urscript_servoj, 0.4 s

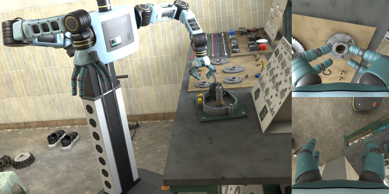R joints 7 108 2 106 -70 94 106, 387 -438 315, 0 0 -100, 0 100 0, 112, tips 19 -66 131, 19 66 131, -19 66 131, -19 -66 131. L joints 62 83 -91 122 -109 68 -100, 347 332 43, 0 0 -100, -80 -60 0, 34, tips 19 25 109, 19 -25 110, -19 -26 110, -19 25 110. Torso joints 778. Base. Camera 1254 -1114 677, -63 68 -37, 76 62 -16
servoj([0.1170, 1.8923, 0.0393, 1.8495, -1.2168, 1.6325, 1.8479]) # right
rq_move(0) # right
set_thumb([0.019, -0.066, 0.131]) # right
set_index([0.019, 0.066, 0.131]) # right
set_middle([-0.019, 0.066, 0.131]) # right
set_ring([-0.019, -0.066, 0.131]) # right
servoj([1.0785, 1.4452, -1.5841, 2.1351, -1.9079, 1.1822, -1.7420]) # left
rq_move(176) # left
set_thumb([0.019, 0.025, 0.109]) # left
set_index([0.019, -0.025, 0.110]) # left
set_middle([-0.019, -0.026, 0.110]) # left
set_ring([-0.019, 0.025, 0.110]) # left
set_torso([0.778])
set_base([0.000, 0.000, 0.0000])

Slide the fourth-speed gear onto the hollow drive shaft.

servoj([0.1200, 1.8921, 0.0377, 1.8509, -1.2177, 1.6331, 1.8488]) # right
servoj([1.0551, 1.4430, -1.5979, 2.1220, -1.9310, 1.1519, -1.7416]) # left
set_thumb([0.019, 0.026, 0.110]) # left
set_index([0.019, -0.026, 0.110]) # left
set_middle([-0.019, -0.025, 0.110]) # left
set_base([0.000, 0.000, -0.0001])
